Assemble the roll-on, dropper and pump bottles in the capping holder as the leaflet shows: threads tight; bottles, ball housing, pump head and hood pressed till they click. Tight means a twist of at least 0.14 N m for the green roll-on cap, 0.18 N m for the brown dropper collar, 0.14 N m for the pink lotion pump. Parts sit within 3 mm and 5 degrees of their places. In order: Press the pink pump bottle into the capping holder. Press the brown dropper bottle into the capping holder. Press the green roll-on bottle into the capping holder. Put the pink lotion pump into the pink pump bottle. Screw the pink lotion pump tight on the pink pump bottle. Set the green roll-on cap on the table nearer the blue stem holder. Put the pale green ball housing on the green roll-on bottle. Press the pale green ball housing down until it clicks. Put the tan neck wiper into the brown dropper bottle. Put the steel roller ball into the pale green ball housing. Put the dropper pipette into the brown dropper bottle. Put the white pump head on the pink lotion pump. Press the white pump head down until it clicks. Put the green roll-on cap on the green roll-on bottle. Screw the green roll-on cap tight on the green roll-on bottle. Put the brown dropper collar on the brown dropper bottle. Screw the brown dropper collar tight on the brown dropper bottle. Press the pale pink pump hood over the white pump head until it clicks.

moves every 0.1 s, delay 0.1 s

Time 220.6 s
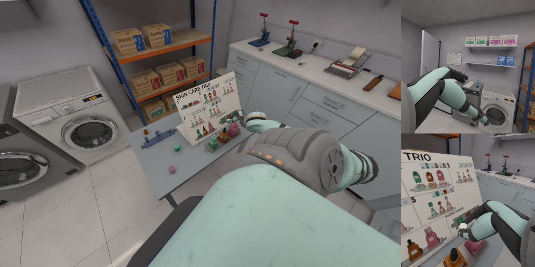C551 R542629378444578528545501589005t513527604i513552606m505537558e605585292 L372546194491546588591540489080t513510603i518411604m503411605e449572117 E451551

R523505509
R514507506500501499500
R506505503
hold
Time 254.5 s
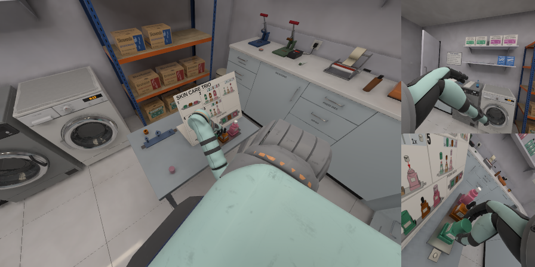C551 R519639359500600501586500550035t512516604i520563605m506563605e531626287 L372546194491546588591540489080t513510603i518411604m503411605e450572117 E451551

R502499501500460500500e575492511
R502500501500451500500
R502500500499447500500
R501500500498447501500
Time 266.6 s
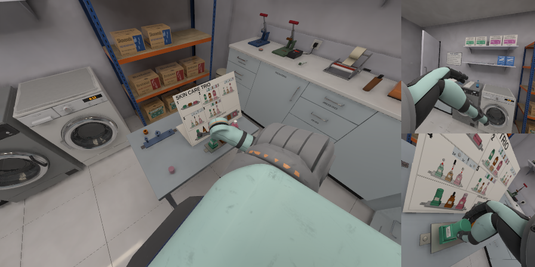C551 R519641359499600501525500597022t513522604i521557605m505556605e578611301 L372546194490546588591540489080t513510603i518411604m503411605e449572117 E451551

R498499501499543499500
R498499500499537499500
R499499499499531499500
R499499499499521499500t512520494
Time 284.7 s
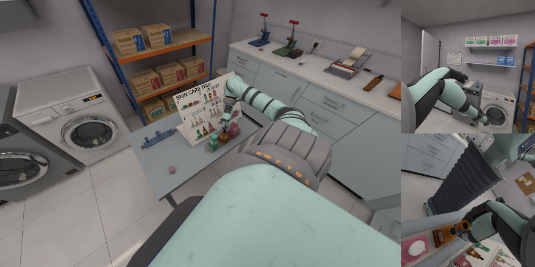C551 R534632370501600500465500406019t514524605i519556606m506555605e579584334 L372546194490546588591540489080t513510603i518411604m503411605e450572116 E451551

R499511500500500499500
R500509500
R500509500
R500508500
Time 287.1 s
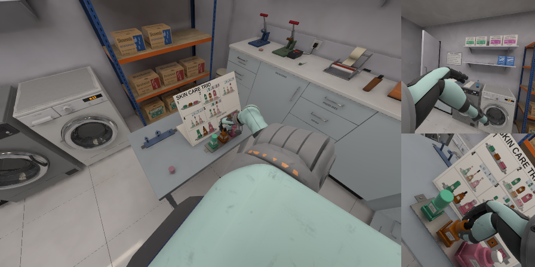C551 R535642370501600500433500574019t511524604i520555605m505555605e579613291 L372546194490546588591540489080t513510603i518411604m503411605e450572117 E451551

R499501499500552500500e454523480
R499501499500553500500e468514493
R498501500500553500500e478508505
R499501500500553500500e476507514
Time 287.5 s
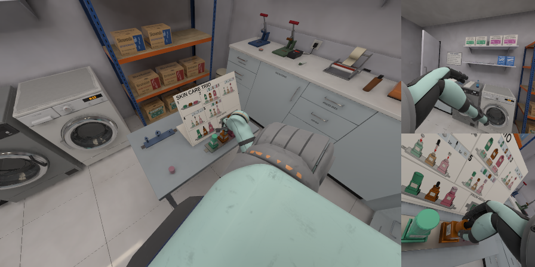C551 R535642370500600500506500600019t512525604i520556605m505556605e564621283 L372546194491546588591540489080t513510603i518411604m503411605e450572117 E451551

R499501500500553500500e469506519
R499501501500553500500e458506521
R499500501500551499500e441506518
R499500501499544499500
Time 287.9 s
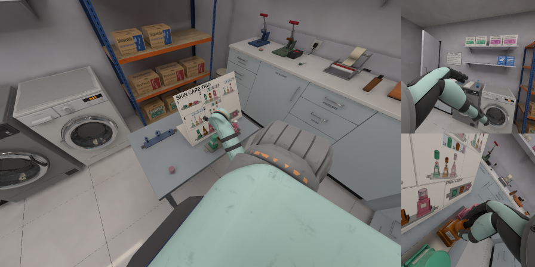C551 R535643370499600501575500566019t514524605i520556605m505555605e550625290 L372546194490546588591540489080t513510603i518411604m503411605e450572117 E451551

R499501500499535500500
R499501500500521500500
hold
hold
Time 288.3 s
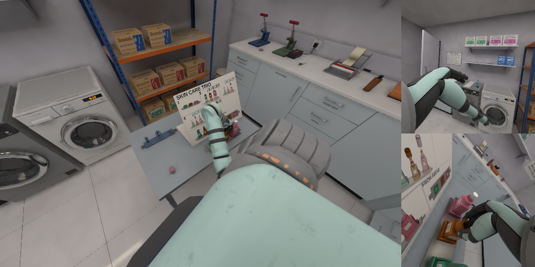C551 R535642370500600500596500529019t514525604i520556605m505555605e529625294 L372546194491546588591540489080t513510603i518411604m503411605e450572116 E451551

hold
Rt501515495i498490497m500494498
Rt500505499i499496500m500498500
Rt500499500i500501500m500501500
Rt500499500i500501500m500501500
Rt500498500i500502500m500502500
Rt500498500i500502500m500502500
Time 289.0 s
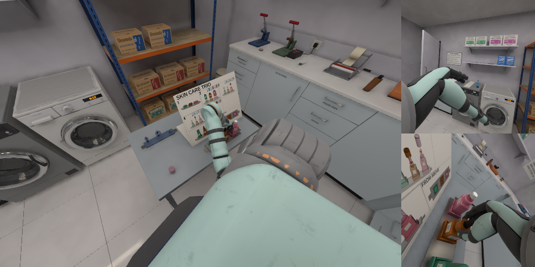C551 R534643370500600500596500529022t514523605i521558606m505557605e528624295 L372546194491546588591540489080t513510603i518411604m503411605e450572117 E451551

Rt500494500i500504500m500505500
Ri499504499m500505500
Rt499496500i499502499m500503500
Ri500499500m501500500
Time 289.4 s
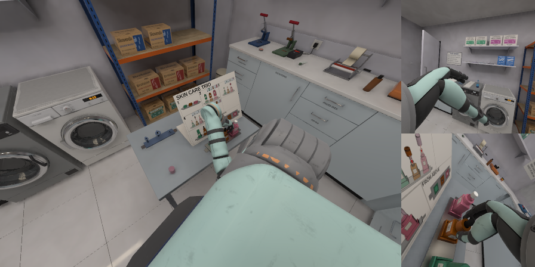C551 R534643370500600500596500529030t514519605i521562606m505561605e528624295 L372546194491546588591540489080t513510603i518411604m503411605e450572117 E451551

R500499501500498500500
R501499501500486500500i500499500m500499500e523502496
R501499501500473500500
R502499501500460500500e568498492
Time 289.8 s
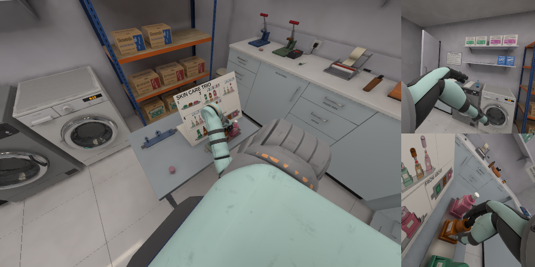C551 R535643370500600500593500538031t513517605i520561606m506561605e532625294 L372546194491546588591540489080t513510603i518411604m503411605e450572117 E451551

R502499501500451500500e590487496
R501499499499447501500
R501499499499446501500
R500499500499446501500
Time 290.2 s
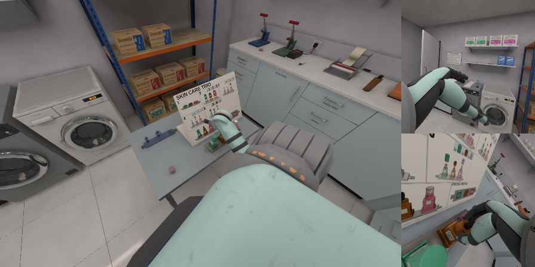C551 R535643370501600500549499587031t513517605i520561605m505561605e566620292 L372546194491546588591540489080t513510603i518411604m503411605e450572117 E451551

R499499500499446501500e569444511
R499499500499446501500
R500499500499446501500
R500499501499446501500
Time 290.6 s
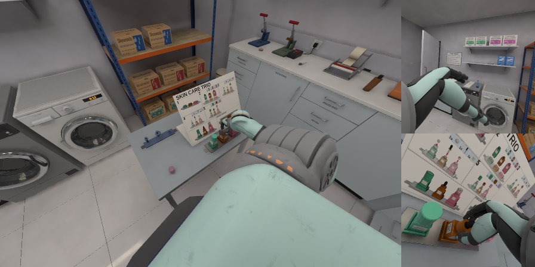C551 R534643370501600500470501596031t513517605i520561605m505561605e595598297 L372546194491546588591540489080t513510603i518411604m503411605e449572117 E451551

R500499501499447502500e517439538
R500498503500448501500e502460534
R500497504500448501500
R499497503500447501500
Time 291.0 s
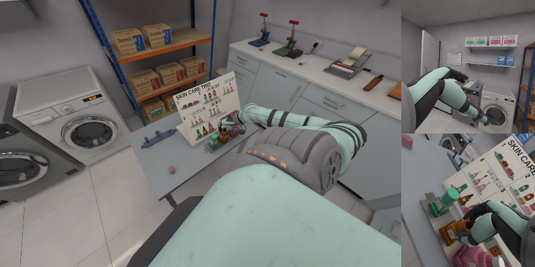C551 R535643369502600500411502545031t513517605i520561605m505561605e602574312 L372546194491546588591540489080t513510603i518411604m503411605e449572117 E451551

R497497502500446502500
R498497501499446501500
R498498501499446500500
R498498501500446500500
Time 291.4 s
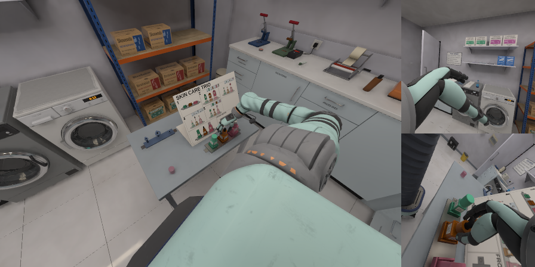C551 R535643370500600500405500468031t513517605i520561605m505561605e593577323 L372546194490546588591540489080t513510603i518411604m503411605e449572117 E451551

R499498501500449500500t500503500i500498500m500497500
R499497501500458499500t500505500i500496500m500495500
R499497500500470499500t500505500i500496500
R500498500500483499500t500505500i500496500m500495500
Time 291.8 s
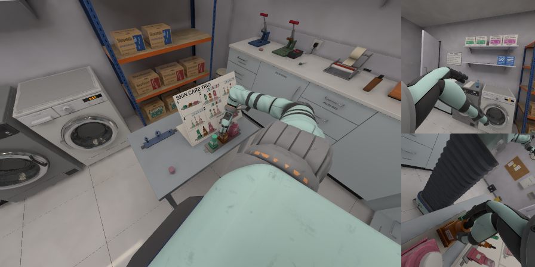C551 R535643370499600500451500413028t513519605i520560605m505559605e582578335 L372546194490546588591540489080t513510603i518411604m503411605e450572116 E451551

Rt500502500i500496500m500495500
Rt500499500i500501500m500497500
Rt500507498i500497499m500497498
R500499500500503500500t501516495i499494498m500494497
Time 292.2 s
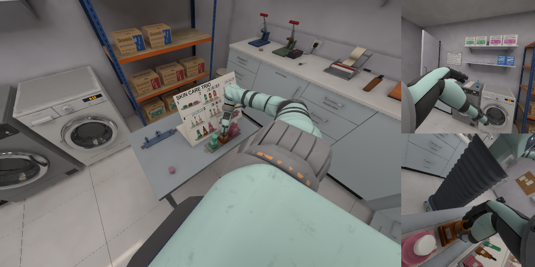C551 R535643370500600500465500406022t513521605i520557605m505555606e579578337 L372546194491546588591540489080t513510603i518411604m503411605e450572116 E451551

R500499500500514500500
R500499500500527500500t501512497i499495499m500495498
R500499499500540500500t502513497i499494499m500494498
R500499499500548500500
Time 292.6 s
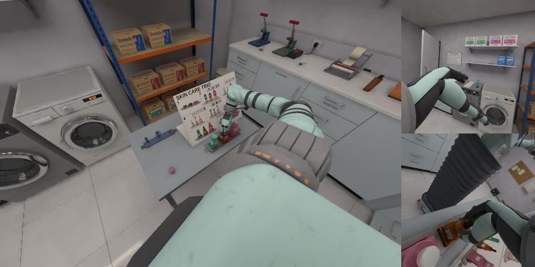C551 R535643370500600500446500416020t513523604i520557605m505555605e582577334 L372546194491546588591540489080t513510603i518411604m503411605e450572116 E451551

R500499499500551501500t502515495m500493497
R500499499501552501500t502518494i499493498e530499465
R500500499501553500500t503520494i499492498m500492497
R500500499500552500500t503519494
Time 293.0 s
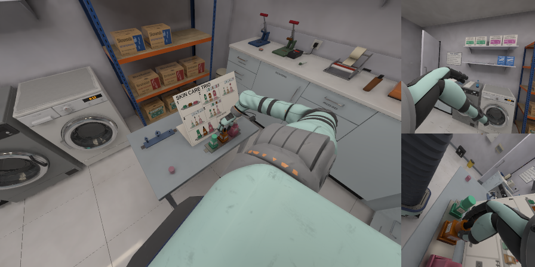C551 R535643370501600500403501476020t512523604i520556605m505555605e595576322 L372546194490546588591540489080t513510603i518411604m503411605e449572116 E451551

R500500499500550500500m500491497e518483481
R499500498500548500500t504518494e513494481
R498500498500548501500e505527469
R498500499501551501500
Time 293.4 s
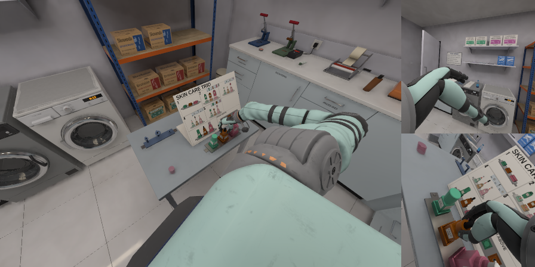C551 R535643370501600499409502542019t512524604i520556605m505556605e603571313 L372546194490546588591540489080t513510603i518411604m503411605e450572117 E451551

R499499499501553500500
R499499499501554500500
R498500500501553499500e457561480
R498499500500553499500
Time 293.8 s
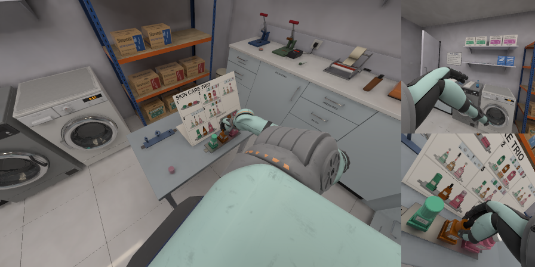C551 R535643370499600499463500593019t513525604i521557605m506556605e596595298 L372546194490546588591540489080t513510603i518411604m503411605e449572116 E451551

R498499501500553499500
R498499501500553499500t502517494i498490497m499490496
R498499501500552499500
R498499501499552499500
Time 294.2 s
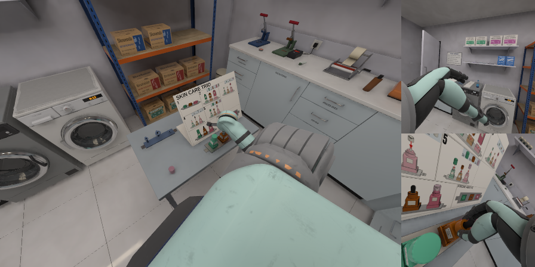C551 R535643370499600500550500587019t514524604i520557605m506555605e569618294 L372546194490546588591540489080t513510603i518411604m503411605e450572117 E451551

R498499501499546499500e419512508
R498499500499537499500t502516495i499493498m500493497
R498499500499523499500t501507498i499497499m500497499
Rt500499500i500501500m501500500
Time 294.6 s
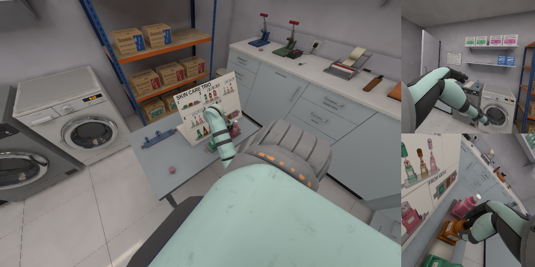C551 R535643370499600500593501536019t514524604i520556605m505555605e536625295 L372546194491546588591540489080t513510603i518411604m503411605e450572117 E451551

Rt500498500m500501500
R499499500500500499500t500498500i500501500m500501500
Rt500497500i500501500m500502500
Rt500496500i500503500m500503500
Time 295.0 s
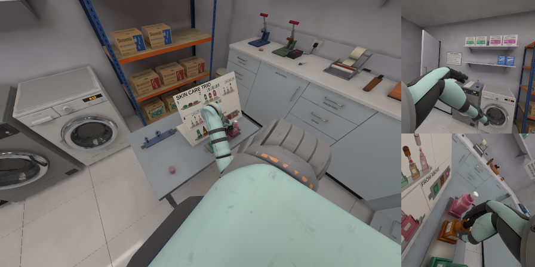C551 R534643370500600500596500529023t514522604i520558605m505557605e532625296 L372546194490546588591540489080t513510603i518411604m503411605e450572117 E451551

Ri500503500
Rm500502499
hold
R501499501500499500500i500499500m500501500
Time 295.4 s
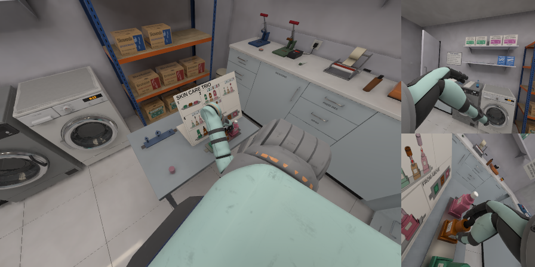C551 R534643370500600500596500529030t513518604i520562605m505560605e532625296 L372546194491546588591540489080t513510603i518411604m503411605e450572117 E451551

R501499501500489500500
R501499501500475500500t499500500m500501501e541501494
R502499501500462500500
R502499501500453501500e585485496
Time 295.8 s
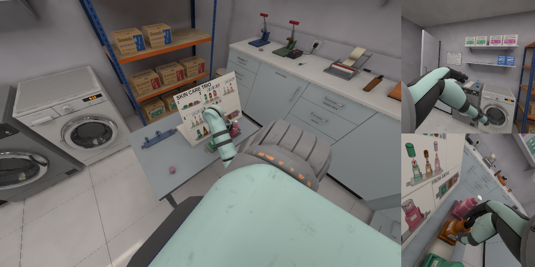C551 R535643370501600500585499552030t513518604i520561605m505561605e541625294 L372546194491546588591540489080t513510603i518411604m503411605e450572116 E451551

R502499500499448501500i500501500
R501500499499447500500
R500499499499446501500
R500499500499446501500e569440511
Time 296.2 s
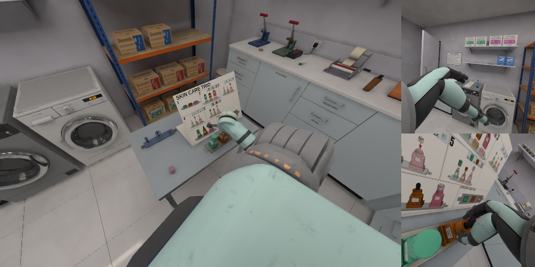C551 R534643370501600500524500597031t513518604i520561605m505561605e576614295 L372546194491546588591540489080t513510603i518411604m503411605e449572117 E451551

R499499501499446501500
R499499501500446501500
R500498501500447502500
R499498501499448502500
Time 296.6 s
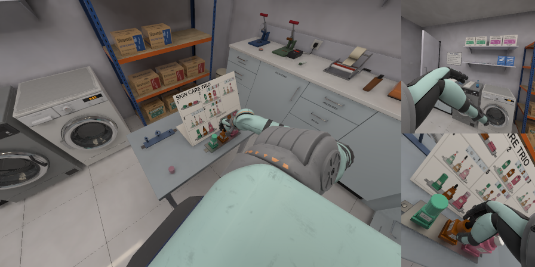C551 R534643369501600500446501584031t513518604i520561605m505561605e600588302 L372546194491546588591540489080t513510603i518411604m503411605e449572117 E451551

R500498503499453501500e499440544
R502498505501458500500e493487520
R500497504501458500500e491518506
R498497501500453501500
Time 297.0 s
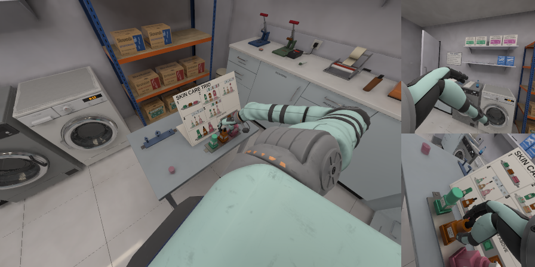C551 R535644370502600500405501531031t513518604i520561605m505561606e602567316 L372546194491546588591540489080t513510603i518411604m503411605e450572116 E451551

R498498501499449501500
R498498501499447500500
R498498502500447500500
R499499502500447500500
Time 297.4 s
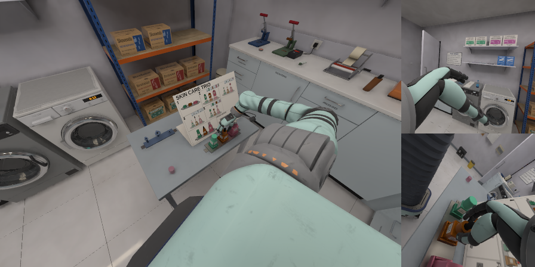C551 R534643370500600500410500456031t513518604i520561605m505561606e593575325 L372546194490546588591540489080t513510603i518411604m503411605e449572117 E451551

R499499501500450499500t500503500i500497500m500496500
R500498501500460498500t500504500i500495500m500495500
R500497501500471498500m500495500
R500498500500485499500t500504500i500495500m500494500
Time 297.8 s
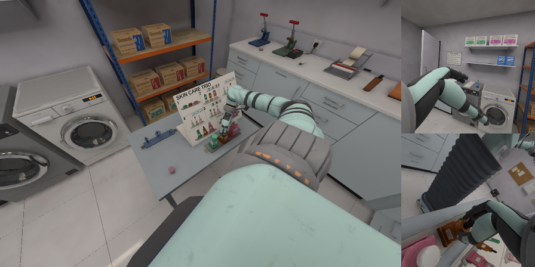C551 R535643370499600500457500410025t513520604i520558605m505558606e581577335 L372546194491546588591540489080t513510603i518411604m503411605e450572116 E451551

Rt500501500i500495500m500494500
Rt500499500i499499500m500499500
Rt501507498i499497499m500497498
R501499501500503500500t502516496i499494498m500494497
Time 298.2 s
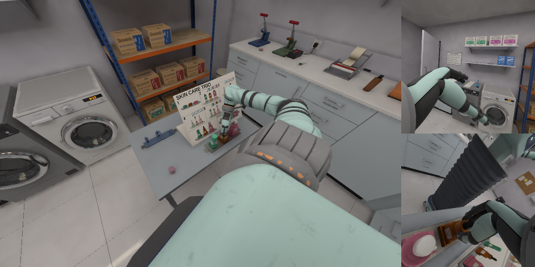C551 R534643370500600500465500406023t513520604i520556606m505555606e579577338 L372546194491546588591540489080t513510603i518411604m503411605e450572117 E451551

R500499501500515500500t502521494i499491497m500491496
R500499500500529500500t502519494i499491497
R501499499500541500500t502519494i498489497m500489496
R501499499500549500500t503519494m500490496
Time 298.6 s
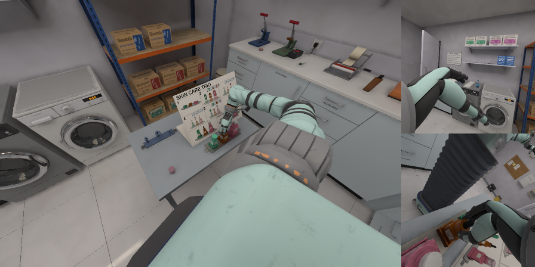C551 R534643370500600500438500421019t512523604i521555605m505554605e583577335 L372546194491546588591540489080t513510603i518411604m503411605e450572116 E451551

R501499499500552500500
R501499499500552500500
R501499499501553500500
R501500499501552500500
